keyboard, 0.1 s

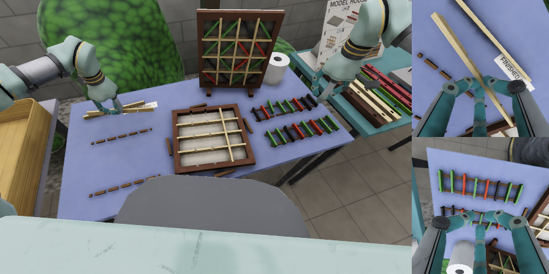R 383 420 431, 0 100 0, -100 0 7, 20, tips 0 -18 147, 16 9 146, -16 9 146. L -353 528 461, 0 100 1, -9 -1 100, 1, tips 0 12 146, 5 -5 145, -5 -4 145. Base. Camera 598, 0 84 54, 100 0 0

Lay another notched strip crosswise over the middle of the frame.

L> d22 s4 e5 z27
